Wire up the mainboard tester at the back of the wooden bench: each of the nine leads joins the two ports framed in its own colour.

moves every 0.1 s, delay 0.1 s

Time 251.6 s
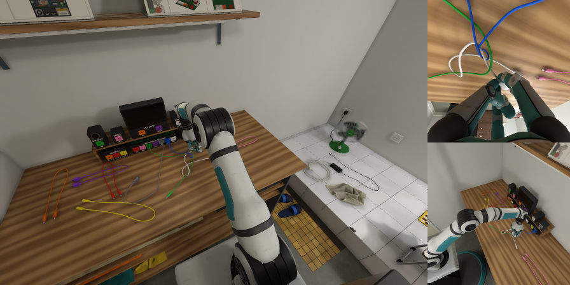C542 R475670425523597490596476489027t500528600i509497648m515512651r487510650l493498645e500570346

R491493506500477506500
R490493506501477506500
R490493506501477505500
R490493507502477504500
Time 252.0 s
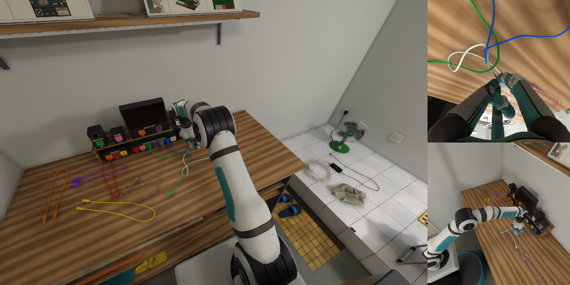C542 R471668428516599497596485522027t500528600i509497648m515512651r487510650l493498645e501568344

R489494507502478504500
R489494507502478504500
R489494507502477504500
R489494507502477503500
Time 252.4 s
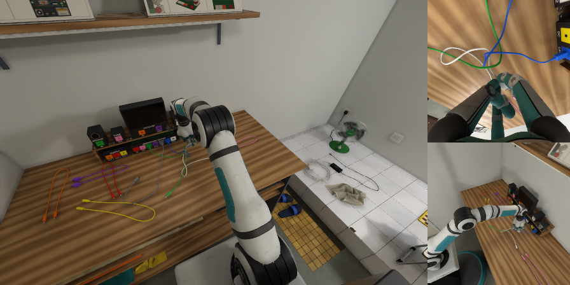C542 R465665432509599505582490556027t500528600i509497648m515512651r487510650l493498645e500567343

R489494507503477502500
R489495508504477502500
R489495508504477502500
R489495508504477502500
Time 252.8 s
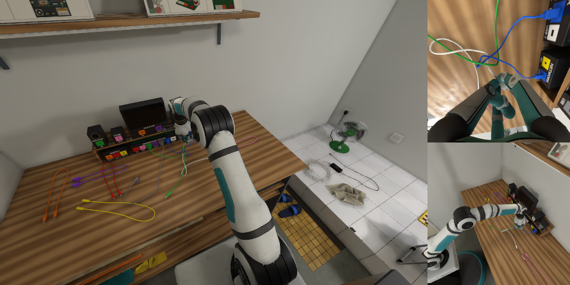C542 R459663436503599512558489581027t500528600i509497648m515512651r487510650l493498645e500566342

R489496508504477501500
R489496509505477501500
R489496508505478500500
R489496508505478500500
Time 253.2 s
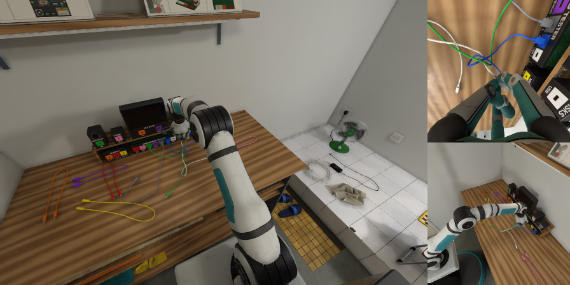C542 R454662439498599517531484594027t500528600i509497648m515512651r487510650l493498645e499567342

R489498509505478500500
R489498509506478499500
R490498509506478499500
R490498510507478499500
